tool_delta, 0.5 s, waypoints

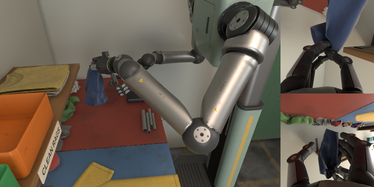R -142 548 913, -74 37 -56, 61 1 -80, 69, tips 0 -44 145, 23 43 147, 0 43 147, -23 42 147. L -203 382 833, -59 32 74, -78 1 -63, 0, tips 0 2 143, 23 2 143, 0 -13 148, -23 2 143. Base. Camera 1511, -1 54 84, 100 3 0

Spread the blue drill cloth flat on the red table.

R500500499500500500501t500500500i500500500 L497502503500500500500t500489494i500500500m500516494r500500500 B499500500
